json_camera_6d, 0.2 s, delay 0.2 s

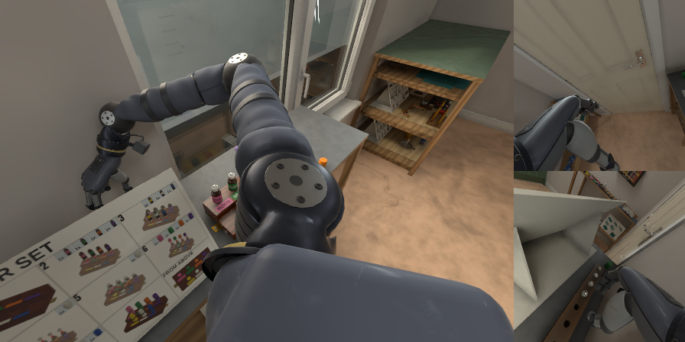R -370 80 591, 1 70 72, -57 59 -57, 40, tips 15 19 124, 23 74 125, 7 74 125, -10 40 66, -21 39 60. L -452 323 -105, 0 69 72, 97 16 -16, 96, tips 15 12 123, 21 -106 124, 4 -106 125, -13 -107 122, -28 -104 102. Base. Head -77 46. Camera 624, 0 -69 -72
{"right": {"position": [-0.370, 0.080, 0.591], "rotation": [0.821, 0.407, -0.400, -0.571, 0.592, -0.569], "gripper": 0.040, "thumb": [0.015, 0.019, 0.124], "index": [0.023, 0.074, 0.125], "middle": [0.007, 0.074, 0.125], "ring": [-0.010, 0.040, 0.066], "little": [-0.021, 0.039, 0.060]}, "left": {"position": [-0.452, 0.323, -0.105], "rotation": [0.223, -0.702, 0.677, 0.975, 0.160, -0.155], "gripper": 0.096, "thumb": [0.015, 0.012, 0.123], "index": [0.021, -0.106, 0.124], "middle": [0.004, -0.106, 0.125], "ring": [-0.013, -0.107, 0.122], "little": [-0.028, -0.104, 0.102]}, "base": [0.000, 0.000, 0.000], "head": [-1.345, 0.804]}

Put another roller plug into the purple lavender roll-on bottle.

{"right": {"position": [-0.402, 0.149, 0.610], "rotation": [0.832, 0.400, -0.384, -0.555, 0.596, -0.580], "gripper": 0.040, "thumb": [0.015, 0.019, 0.124], "index": [0.023, 0.074, 0.125], "middle": [0.007, 0.074, 0.125], "ring": [-0.010, 0.041, 0.066], "little": [-0.021, 0.039, 0.060]}, "left": {"position": [-0.452, 0.323, -0.105], "rotation": [0.224, -0.702, 0.676, 0.975, 0.161, -0.156], "gripper": 0.096, "thumb": [0.015, 0.012, 0.123], "index": [0.021, -0.106, 0.124], "middle": [0.004, -0.106, 0.125], "ring": [-0.013, -0.107, 0.122], "little": [-0.028, -0.104, 0.102]}, "base": [0.000, 0.000, 0.000], "head": [-1.344, 0.804]}
